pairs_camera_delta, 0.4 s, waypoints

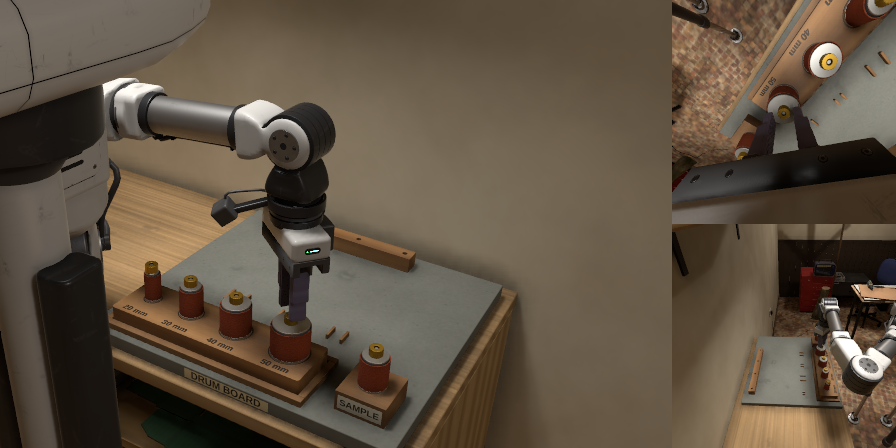R -55 100 947, -6 89 46, -39 -45 80, 26. Base. Camera 1455, 7 -89 -46

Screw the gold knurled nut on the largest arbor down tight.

position x=-4 y=-53 z=-43 | base forward=+0 left=+0 turn_left=+0.0
